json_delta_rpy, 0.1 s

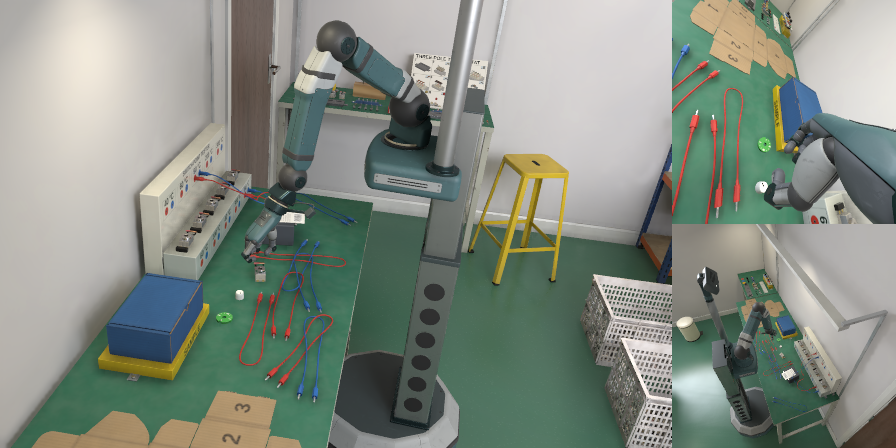R 375 369 955, 5 -11 -99, 54 84 -7, 16, tips 17 25 107, 17 69 107, 6 43 74. Base. Camera -49 1718 1824, 15 -87 -47, -97 -21 8

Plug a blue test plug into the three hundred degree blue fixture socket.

{"arm": {"position": {"x": -16.2, "y": 21.3, "z": -7.2}, "rotation": {"roll": 3.6, "pitch": 2.0, "yaw": -2.0}}}
